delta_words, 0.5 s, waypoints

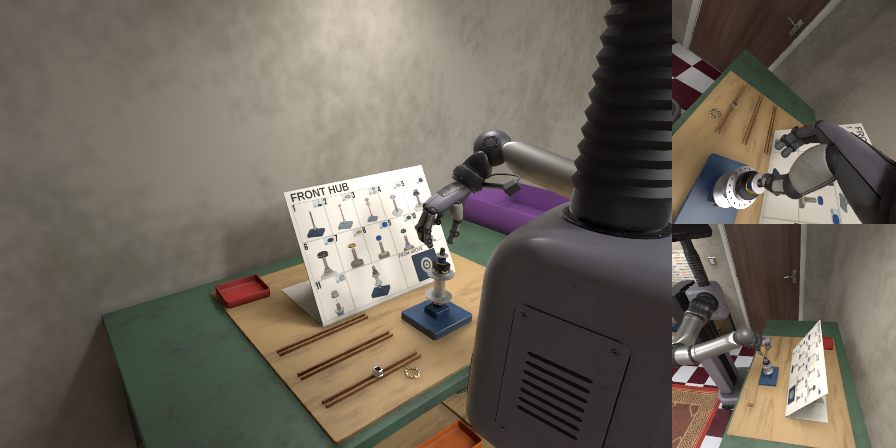R 203 340 767, 0 100 0, -98 0 -20, 33, tips 12 17 105, 20 62 106, 5 62 106, -8 34 55. Base. Camera 549, 0 37 93, 100 1 0

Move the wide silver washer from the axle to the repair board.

R right 13 down 2 away 15 cw 17 open 1t500500500r500500499 B500500500
